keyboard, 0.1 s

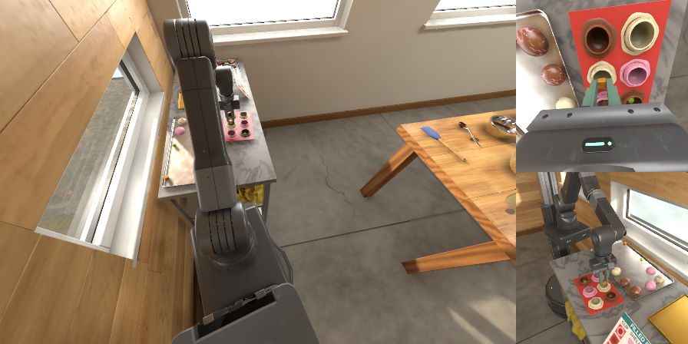R -145 628 768, 0 100 0, 99 0 11, 16. Base. Camera 692, 0 83 56, 100 0 0

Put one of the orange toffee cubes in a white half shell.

> f3 w1 x2
